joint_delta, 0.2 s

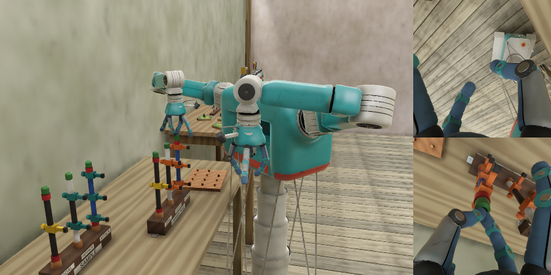R joints 78 73 -50 136 108 -98 59, 306 -241 323, 0 0 -100, 92 40 0, 0, tips 0 -3 122, 75 0 122, 0 4 122, -80 0 120. L joints 92 89 -71 114 -69 96 5, 389 360 367, 0 0 -100, 75 -66 0, 30, tips 0 22 123, 96 0 109, 0 -22 123, -96 0 108. Torso joints 429. Base. Camera 942 1109 728, -48 -83 -28, -86 50 -2

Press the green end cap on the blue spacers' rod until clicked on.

R518540533497555482478501t500492498i512500493m500503495r489500492 L500500500501500500501501t500500500i500500500m500500500r500500500 B500500500
